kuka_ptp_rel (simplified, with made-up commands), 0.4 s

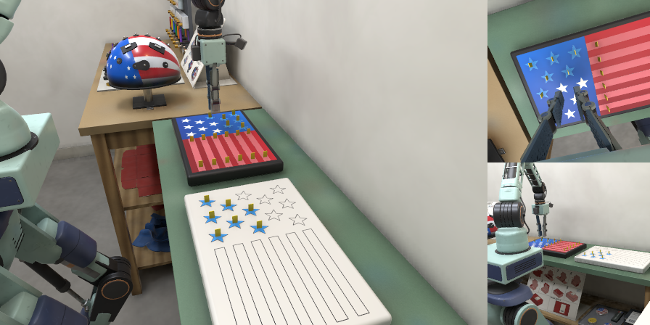R joints -33 35 -8 94 5 52 23, 498 240 100, 0 0 -100, 1 -100 0, 24. Torso joints 343. Base. Camera 331 -677 442, 23 84 -50, 96 -27 -1

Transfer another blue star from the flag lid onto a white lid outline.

PTP_REL {A1 -4.35, A2 5.91, A3 0.86, A4 -7.06, A5 -0.03, A6 1.08, A7 5.57}
